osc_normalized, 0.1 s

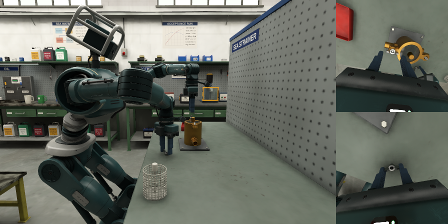R 372 -146 22, 0 -1 -100, 67 -75 1, 37. L 508 48 177, 1 0 -100, -1 -100 0, 48. Base. Camera 372 -905 315, 1 99 -16, 100 -1 0

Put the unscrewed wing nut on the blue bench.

[0.000, 0.000, 0.000, 0.000, 0.000, 0.000, 0.11, -0.004, -0.005, -0.047, 0.000, 0.000, 0.000, 0.12, 0.000, 0.000, 0.000]
